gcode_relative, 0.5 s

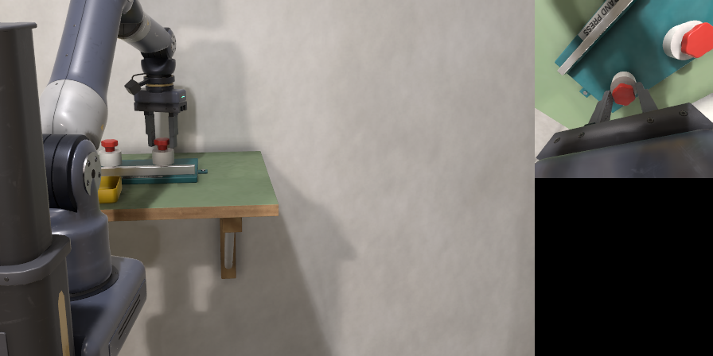R 623 -39 67, 0 -1 -100, 25 97 -1, 43. Camera -867 -366 406, 96 5 -27, 6 -100 0

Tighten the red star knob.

G91 G1 X-0.3 Y0.6 Z0.0 A0.2 B0.0 C59.3 S43.3
